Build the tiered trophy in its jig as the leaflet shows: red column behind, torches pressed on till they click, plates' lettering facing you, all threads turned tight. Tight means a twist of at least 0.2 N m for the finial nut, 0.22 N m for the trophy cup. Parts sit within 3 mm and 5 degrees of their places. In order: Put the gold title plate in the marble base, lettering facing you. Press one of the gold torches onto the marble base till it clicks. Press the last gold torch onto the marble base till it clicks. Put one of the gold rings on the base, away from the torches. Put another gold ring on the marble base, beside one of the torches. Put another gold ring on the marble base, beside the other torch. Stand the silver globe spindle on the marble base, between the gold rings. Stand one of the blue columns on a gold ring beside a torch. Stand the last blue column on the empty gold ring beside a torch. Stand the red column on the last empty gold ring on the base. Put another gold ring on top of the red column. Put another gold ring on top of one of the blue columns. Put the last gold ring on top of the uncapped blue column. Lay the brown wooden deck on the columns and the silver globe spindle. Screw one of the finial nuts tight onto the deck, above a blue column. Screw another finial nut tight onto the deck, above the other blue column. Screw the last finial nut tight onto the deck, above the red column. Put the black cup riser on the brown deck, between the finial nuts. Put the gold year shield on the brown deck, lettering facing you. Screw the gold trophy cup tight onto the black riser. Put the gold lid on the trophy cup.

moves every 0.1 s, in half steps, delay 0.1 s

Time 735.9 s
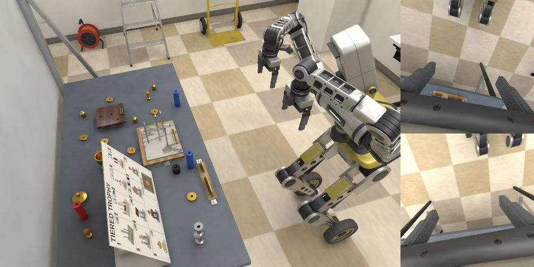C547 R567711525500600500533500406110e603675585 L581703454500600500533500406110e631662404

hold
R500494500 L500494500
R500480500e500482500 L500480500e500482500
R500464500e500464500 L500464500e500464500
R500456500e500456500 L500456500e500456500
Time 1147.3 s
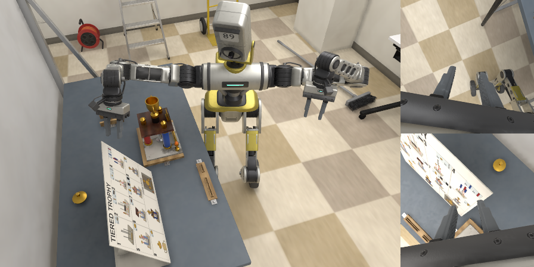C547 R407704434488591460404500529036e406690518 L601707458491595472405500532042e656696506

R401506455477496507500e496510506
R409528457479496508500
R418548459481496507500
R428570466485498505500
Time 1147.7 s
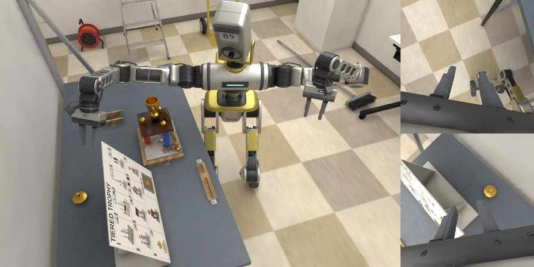C547 R387708424485583446403500526036e405694519 L601707458490595472405500532042e656696506

R440584473486500502500
R451592477488498503500
R456596479490498503500
R462598481490498503500
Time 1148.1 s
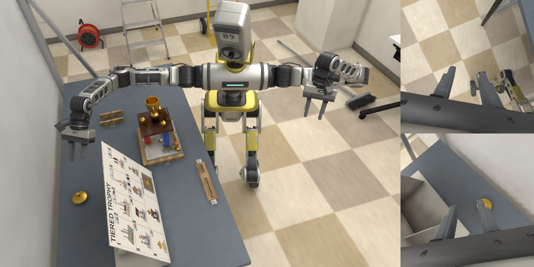C547 R375724419484578439403500525036e404699520 L601707458491595472405500532042e656696506

R463598482490500503500
R463598482490500503500
R467596482492498502500
R474584488494498501500
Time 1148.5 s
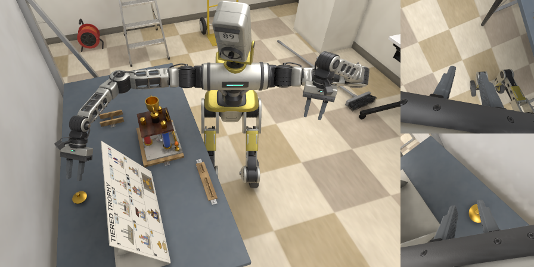C547 R367746415483573434403500524036e404704518 L601707458491595472405500532042e656696506

R483568493
R493546495
R498526496498500501500
R499512498
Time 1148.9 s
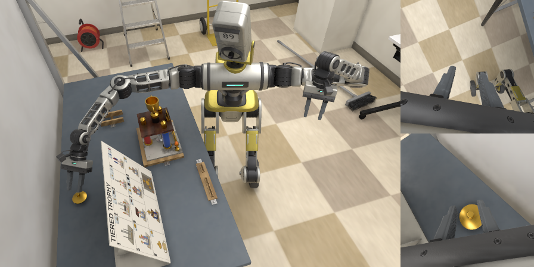C547 R363761413483571432403500523036e404708513 L601707458491595472405500532042e656696506

hold
R500500500
hold
R500502500
R503512501
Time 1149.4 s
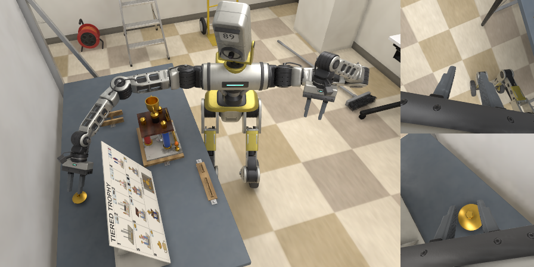C547 R363762413483571431403500523036e405708513 L601707458491595472405500532042e656696506

R504524500
R503530501
R500526500
R500520500
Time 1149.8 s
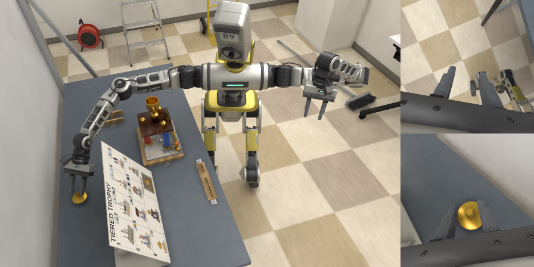C547 R363767413483571431403500523036e405710512 L601707458491595472405500532042e656696506

R500514500
hold
hold
R500500500499500498464
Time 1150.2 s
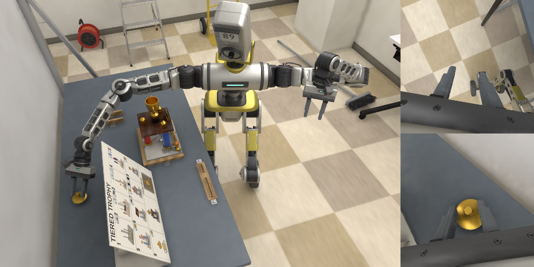C547 R363770413483571431403500523036e405710512 L601707458491595472405500532042e656696506

hold
hold
hold
hold
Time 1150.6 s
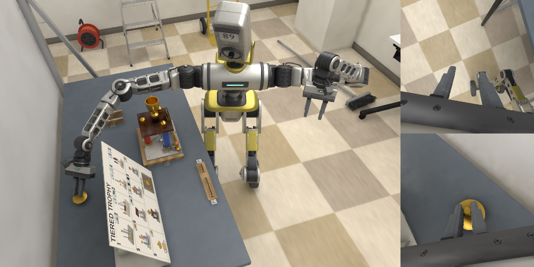C547 R363770413484570431403500523014e405710512 L601707458491595472405500532042e656696506

hold
R501476502
R502448504
R509422509500498500500
R519410517500494500500
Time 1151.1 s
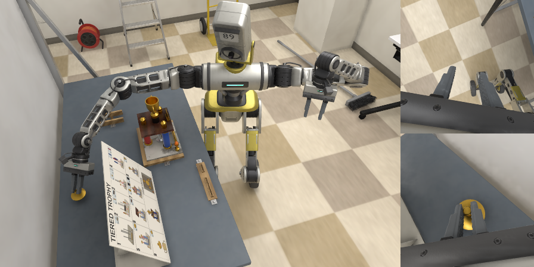C547 R364760414484571431403500523014e404708516 L601707458491595472405500532042e656696506

R527404525500492500500
R532402529500492500500
R533402533500490500500
R533402533502490499500
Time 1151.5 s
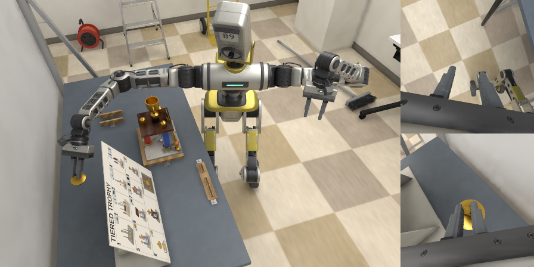C547 R370738420488570430401500517014e402707526 L601707458491595472405500532042e656696506

R535402532502490499500
R537402531500488500500
R537402535500488500500
R540404536500488500500
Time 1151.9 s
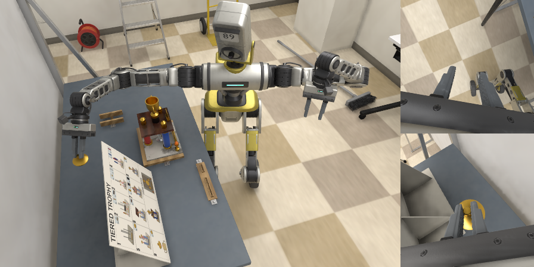C547 R378717428493571429400500509014e402707530 L601707458491595472405500532042e656696506

R546410540499486498500
R553416546501484497500
R560426555502482499500
R567438561500480500500
